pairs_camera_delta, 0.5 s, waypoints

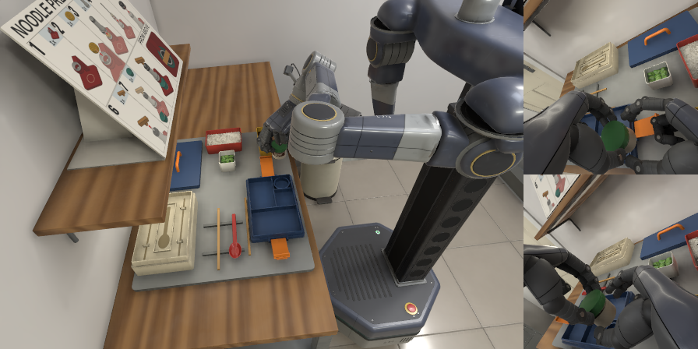R 51 -86 936, 11 86 -49, -99 11 -4, 52, tips 15 15 124, 23 81 125, 7 82 125, -10 40 66, -21 39 59. L 51 -91 903, 6 70 71, 87 -38 31, 39, tips 15 -20 124, 23 -74 125, 7 -74 125, -10 -43 56, -22 -42 51. Base. Camera 1534, -5 -70 -72

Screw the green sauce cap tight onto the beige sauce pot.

R: position x=+1 y=+12 z=-7 rotation rx=+0.0 ry=+0.0 rz=+0.0 grip=+1 thumb thumb_x=+0 thumb_y=+0 thumb_z=+0 index index_x=+0 index_y=-2 index_z=+0 middle middle_x=+0 middle_y=-3 middle_z=+1 ring ring_x=+0 ring_y=+0 ring_z=+1 little little_x=+0 little_y=+0 little_z=+0 | L: position x=+0 y=+0 z=+0 grip=-15 thumb thumb_x=+1 thumb_y=-19 thumb_z=-4 index index_x=+0 index_y=+8 index_z=-1 middle middle_x=+0 middle_y=+10 middle_z=-3 ring ring_x=+0 ring_y=+1 ring_z=+0 little little_x=+1 little_y=+0 little_z=+0 | base forward=+0 left=+0 turn_left=+0.0
